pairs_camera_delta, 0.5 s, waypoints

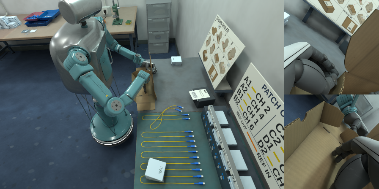R 29 -61 1155, 15 66 74, 6 -75 66, 95, tips 16 -8 122, 21 106 124, 5 98 125. L 77 -180 1229, 9 83 -54, -99 10 0, 0, tips 16 -50 117, 21 -57 123, 4 -60 122. Base. Camera 1621, -7 -68 -73

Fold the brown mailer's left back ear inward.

R: position x=-1 y=+7 z=+4 rotation rx=-1.2 ry=-0.4 rz=+0.4 grip=+1 thumb thumb_x=-1 thumb_y=-2 thumb_z=+1 index index_x=+0 index_y=+0 index_z=+0 middle middle_x=-1 middle_y=+10 middle_z=+0 | L: position x=-8 y=+22 z=-19 rotation rx=-0.1 ry=+0.3 rz=+0.4 grip=+37 thumb thumb_x=+0 thumb_y=+36 thumb_z=+9 index index_x=+1 index_y=-9 index_z=+3 middle middle_x=+0 middle_y=-7 middle_z=+3 | base forward=+0 left=+0 turn_left=+0.0
